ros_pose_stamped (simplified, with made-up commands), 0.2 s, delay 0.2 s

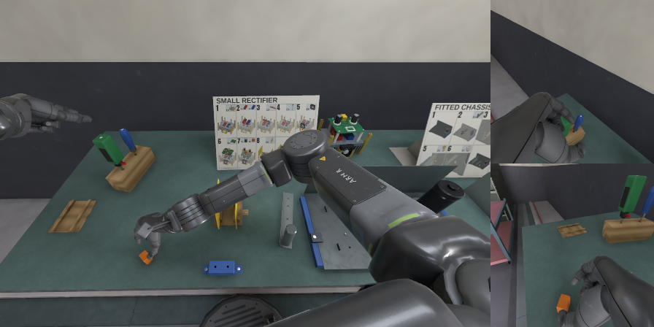R 331 209 65, -33 47 -82, 82 57 0, 29, tips 15 16 124, 15 77 125, 6 44 74, -10 40 66, -22 39 60. L 537 256 382, 54 -54 -64, -71 -71 0, 21, tips 15 -22 124, 15 -73 126, 6 -44 74, -10 -41 66, -22 -39 60. Base. Head -16 47. Camera 59 -12 632, 66 -19 -73, -27 -96 1
right_pose: {position: {x: 0.3309, y: 0.2087, z: 0.0651}, orientation: {x: -0.445, y: -0.844, z: -0.139, w: 0.267}}
right_gripper: {position: 0.0289}
right_thumb: {thumb_x: 0.0150, thumb_y: 0.0164, thumb_z: 0.1244}
right_index: {index_x: 0.0148, index_y: 0.0771, index_z: 0.1251}
right_middle: {middle_x: 0.0063, middle_y: 0.0436, middle_z: 0.0744}
right_ring: {ring_x: -0.0099, ring_y: 0.0404, ring_z: 0.0660}
right_little: {little_x: -0.0217, little_y: 0.0394, little_z: 0.0596}
left_pose: {position: {x: 0.5365, y: 0.2564, z: 0.3818}, orientation: {x: 0.837, y: -0.348, z: 0.391, w: 0.161}}
left_gripper: {position: 0.0213}
left_thumb: {thumb_x: 0.0152, thumb_y: -0.0218, thumb_z: 0.1244}
left_index: {index_x: 0.0153, index_y: -0.0726, index_z: 0.1259}
left_middle: {middle_x: 0.0064, middle_y: -0.0437, middle_z: 0.0740}
left_ring: {ring_x: -0.0102, ring_y: -0.0407, ring_z: 0.0657}
left_little: {little_x: -0.0217, little_y: -0.0391, little_z: 0.0598}
base: {forward: 0.0000, left: 0.0000, turn_left: 0.000}
head: {pan: -0.277, tilt: 0.823}

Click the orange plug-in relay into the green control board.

right_pose: {position: {x: 0.3267, y: 0.2162, z: 0.0392}, orientation: {x: -0.441, y: -0.846, z: -0.138, w: 0.267}}
right_thumb: {thumb_x: 0.0144, thumb_y: 0.0168, thumb_z: 0.1242}
right_index: {index_x: 0.0153, index_y: 0.0768, index_z: 0.1255}
right_middle: {middle_x: 0.0063, middle_y: 0.0435, middle_z: 0.0749}
right_ring: {ring_x: -0.0097, ring_y: 0.0404, ring_z: 0.0666}
right_little: {little_x: -0.0213, little_y: 0.0396, little_z: 0.0597}
left_pose: {position: {x: 0.5366, y: 0.2564, z: 0.3816}, orientation: {x: 0.837, y: -0.348, z: 0.390, w: 0.161}}
left_gripper: {position: 0.0208}
left_thumb: {thumb_x: 0.0153, thumb_y: -0.0219, thumb_z: 0.1244}
left_index: {index_x: 0.0153, index_y: -0.0724, index_z: 0.1258}
left_middle: {middle_x: 0.0063, middle_y: -0.0433, middle_z: 0.0738}
left_ring: {ring_x: -0.0102, ring_y: -0.0407, ring_z: 0.0654}
left_little: {little_x: -0.0216, little_y: -0.0394, little_z: 0.0594}
base: {forward: 0.0000, left: -0.0001, turn_left: 0.000}
head: {pan: -0.276, tilt: 0.822}
